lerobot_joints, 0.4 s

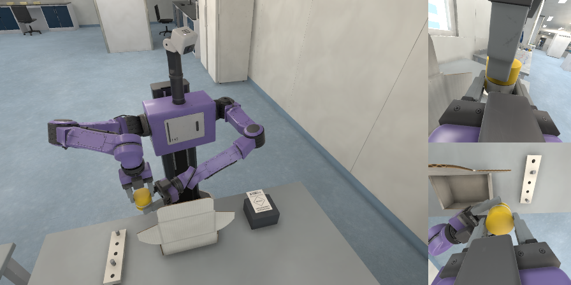R joints 136 56 63 104 -23 -119 84, 467 -267 255, 0 -1 -100, 0 -100 1, 57. L joints 92 6 76 92 134 -20 149, 469 -273 210, 26 -97 0, -97 -26 0, 58. Torso joints 676. Base. Camera 1037 -238 867, -73 32 -60, 40 92 0
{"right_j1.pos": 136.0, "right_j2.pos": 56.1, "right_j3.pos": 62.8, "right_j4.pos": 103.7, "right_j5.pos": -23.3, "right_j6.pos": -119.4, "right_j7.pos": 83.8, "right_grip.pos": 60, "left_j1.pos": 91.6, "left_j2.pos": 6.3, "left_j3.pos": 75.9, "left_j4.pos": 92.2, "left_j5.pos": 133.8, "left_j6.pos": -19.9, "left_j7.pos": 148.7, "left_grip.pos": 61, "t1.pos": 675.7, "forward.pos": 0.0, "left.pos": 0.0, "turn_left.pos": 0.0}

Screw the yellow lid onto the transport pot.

{"right_j1.pos": 142.4, "right_j2.pos": 54.2, "right_j3.pos": 54.9, "right_j4.pos": 103.5, "right_j5.pos": -22.4, "right_j6.pos": -114.5, "right_j7.pos": 111.6, "right_grip.pos": 53, "left_j1.pos": 91.5, "left_j2.pos": 6.2, "left_j3.pos": 75.8, "left_j4.pos": 92.2, "left_j5.pos": 133.7, "left_j6.pos": -20.2, "left_j7.pos": 148.5, "left_grip.pos": 51, "t1.pos": 675.9, "forward.pos": 0.0, "left.pos": 0.0, "turn_left.pos": 0.0}
